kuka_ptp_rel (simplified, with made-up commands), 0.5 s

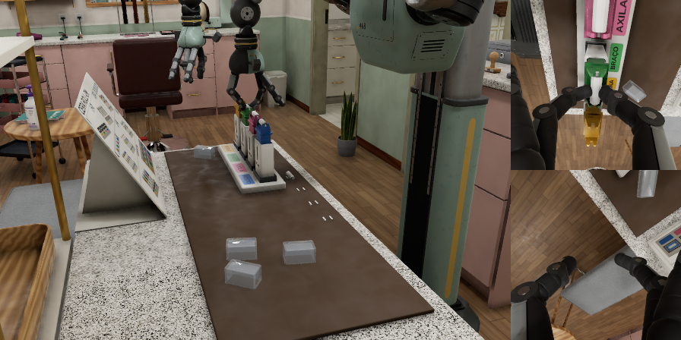R joints 124 41 -127 95 -74 24 85, 563 -298 981, 1 0 -100, 59 81 1, 45, tips 0 -32 145, 23 99 132, 0 30 147, -23 103 129. L joints 113 0 -109 97 -69 20 5, 461 -62 935, 1 0 -100, 100 -3 1, 5, tips 0 12 144, 23 -91 139, 0 -11 145, -23 -91 138. Torso joints 686. Base. Camera 757 1137 1231, -24 -90 -37, -96 26 -3

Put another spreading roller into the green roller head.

R: PTP_REL {A1 0.23, A2 0.12, A3 0.08, A4 0.33, A5 -0.13, A6 -0.02, A7 0.17}
R: GRIP(45.3)
L: PTP_REL {A1 2.14, A2 0.21, A3 0.15, A4 0.61, A5 0.27, A6 1.86, A7 0.48}
L: GRIP(0.0)
L: SET_index({index_x 0.0, index_y -0.6, index_z -0.8})
L: SET_middle({middle_x 0.0, middle_y 0.2, middle_z 1.3})
L: SET_ring({ring_x 0.0, ring_y 8.6, ring_z 4.4})
